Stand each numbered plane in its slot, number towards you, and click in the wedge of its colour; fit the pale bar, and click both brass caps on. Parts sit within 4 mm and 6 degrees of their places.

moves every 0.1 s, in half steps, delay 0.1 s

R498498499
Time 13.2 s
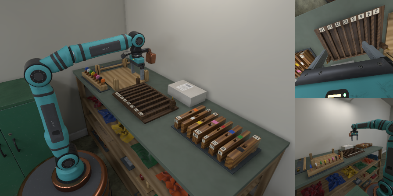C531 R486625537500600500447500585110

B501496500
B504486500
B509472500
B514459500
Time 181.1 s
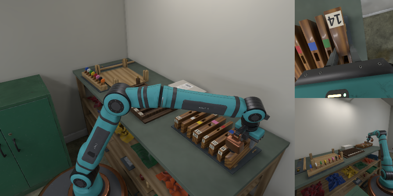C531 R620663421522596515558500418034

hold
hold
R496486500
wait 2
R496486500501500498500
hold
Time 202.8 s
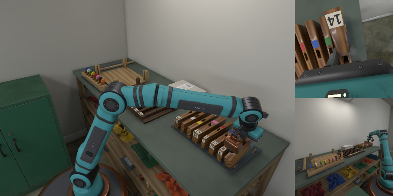C531 R619660420528594519558500418034

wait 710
R501488503495500507500
R504480506489500515500
R511472511483500525500
R514466513479500530500
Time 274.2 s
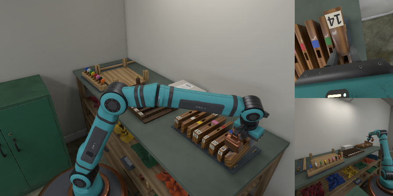C531 R619659420524596517558500418034

R514466513481500529500
R511466511484500523500
R504460506490500513500
R497448507495498507500
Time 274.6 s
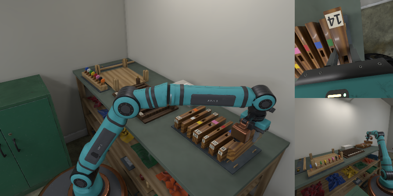C531 R622654422507600506558500418034

R482422512499490502500
R467400525500478500500
R444396546498460499500
R424410566498444499500
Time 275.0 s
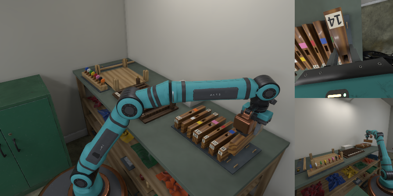C531 R620643424504600504562500422034

R406436582498432499500
R399458589498426499500
R394478592498424499500
R393488593498422499500
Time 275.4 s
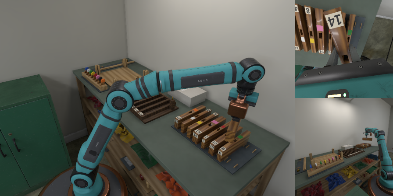C531 R606631437504600504587499451034

R393494593498420499500
R393496593498420499500
R393496593498420499500
R395496594498422499500
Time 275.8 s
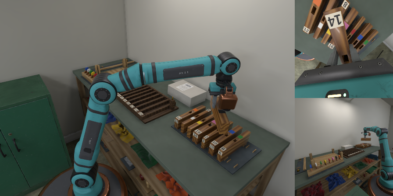C531 R587630454502600505600498498034

R395496594498422499500
R395498594498422499500
R393498593498420499500
R393496593498420499500
